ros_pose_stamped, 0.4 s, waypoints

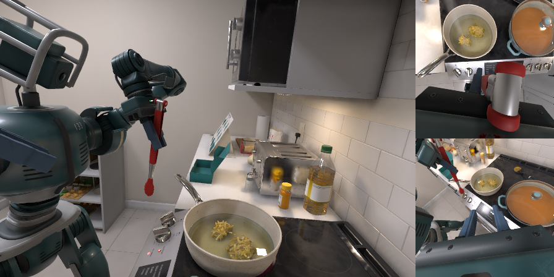R 401 -213 369, 30 73 -61, 93 -37 1, 36. L 392 71 318, 43 1 -90, 4 -100 1, 13. Base. Camera 691 -378 470, -34 91 -24, 93 36 6
right_pose: {position: {x: 0.4015, y: -0.2134, z: 0.3691}, orientation: {x: -0.743, y: -0.505, z: -0.367, w: 0.243}}
right_gripper: {position: 0.0356}
left_pose: {position: {x: 0.3923, y: 0.0714, z: 0.3180}, orientation: {x: -0.975, y: -0.018, z: -0.220, w: 0.001}}
left_gripper: {position: 0.0132}
base: {forward: 0.0000, left: 0.0000, turn_left: 0.000}

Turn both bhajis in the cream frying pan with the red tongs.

right_pose: {position: {x: 0.4014, y: -0.2134, z: 0.3691}, orientation: {x: -0.743, y: -0.505, z: -0.367, w: 0.243}}
left_pose: {position: {x: 0.3924, y: 0.0717, z: 0.3186}, orientation: {x: -0.975, y: -0.018, z: -0.220, w: 0.001}}
left_gripper: {position: 0.0084}
base: {forward: 0.0000, left: 0.0001, turn_left: 0.000}
